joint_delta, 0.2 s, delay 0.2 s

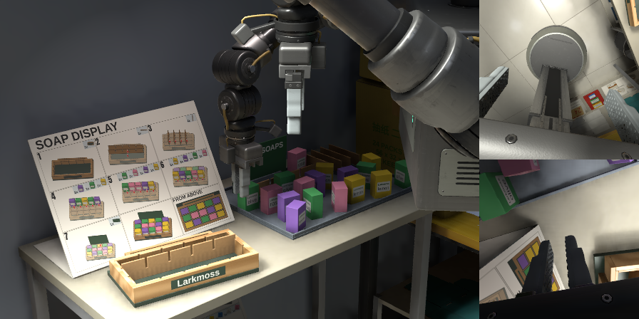R joints 90 54 -118 104 -62 -7 98, 458 -403 96, 1 0 -100, -64 76 0, 16. L joints 129 10 -85 131 -70 36 -140, 313 51 428, 0 0 -100, 0 -100 0, 110. Torso joints 871. Base. Camera 259 1253 821, 11 -92 -36, -99 -11 -2

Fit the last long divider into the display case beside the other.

R507662480474516515283500 L500500500501500500500500 B500500500
